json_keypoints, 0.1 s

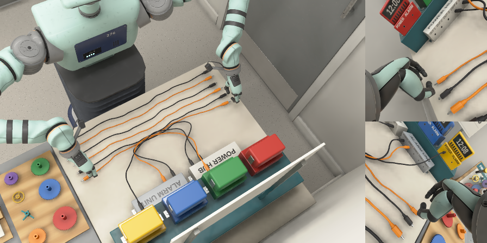R 439 -226 71, -4 0 -100, 98 19 -3, 6, tips 15 26 90, 15 53 92, 5 37 62. L 427 365 50, -4 0 -100, -100 -2 4, 7, tips 14 -25 90, 15 -54 91, 5 -36 63. Base. Camera 865 -222 1290, -32 27 -91, 51 86 8
{"right": {"points": [443.2, -226.4, 190.9, 425.9, -228.9, 71.5, 451.9, -223.9, 70.5], "thumb": [14.8, 25.9, 90.3], "index": [14.7, 53.2, 91.8], "middle": [5.3, 36.8, 61.9]}, "left": {"points": [431.9, 365.8, 169.5, 413.7, 365.0, 50.1, 440.7, 365.5, 49.1], "thumb": [14.5, -25.4, 90.5], "index": [15.0, -53.7, 91.3], "middle": [5.5, -36.4, 62.5]}, "base": [0.0, 0.0, 0.000]}

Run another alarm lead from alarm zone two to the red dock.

{"right": {"points": [444.8, -248.0, 176.5, 426.5, -249.4, 57.1, 452.9, -247.3, 56.0], "thumb": [15.0, 25.2, 91.0], "index": [15.0, 52.9, 92.0], "middle": [5.3, 36.9, 62.0]}, "left": {"points": [432.0, 365.8, 169.5, 413.7, 365.0, 50.2, 440.9, 365.5, 49.1], "thumb": [14.6, -25.5, 90.5], "index": [14.8, -53.8, 91.4], "middle": [5.5, -36.4, 62.7]}, "base": [0.1, 0.0, 0.000]}
